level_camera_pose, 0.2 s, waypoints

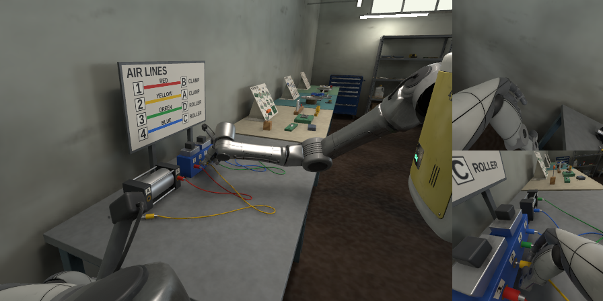R -85 449 1043, -59 80 10, 43 21 88, 2, tips 18 38 122, 19 62 123, 7 49 67, -11 47 60. L -198 267 231, -20 61 76, 97 0 26, 38, tips 13 -13 127, 17 -88 129, 6 -47 80, -11 -43 72. Base. Camera 490, 0 35 94, 100 -1 0
R479612511441580510543521588002t500500500i500500500m500500500r500500500 L450567308480561576597500526038t500500500i500500500m500500500r500500500 B500500500

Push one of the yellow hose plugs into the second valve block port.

R478612511441580510543521588000t501513495i502487494
